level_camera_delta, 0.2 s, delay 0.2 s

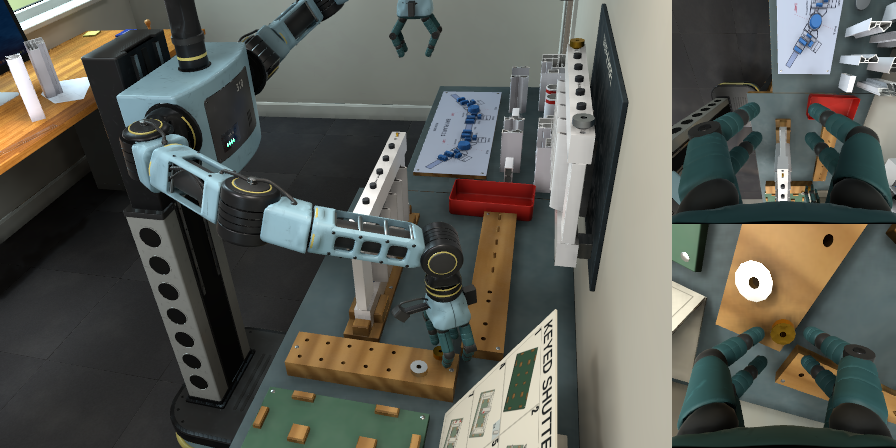R 122 791 760, 8 100 2, -22 0 97, 40, tips 19 -28 131, 19 28 131, -19 28 131, -19 -28 131. L 148 484 1458, 0 100 0, 96 -1 -29, 50, tips 18 33 131, 19 -33 131, -19 -33 131, -19 33 131. Base. Camera 834, -6 56 83, 99 10 0

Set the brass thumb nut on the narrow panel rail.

R500501500500500500477t500512500i500488500m500488500r500512500 L500500500500500500499t500500500i500500500m500500500r500500500 B500500500
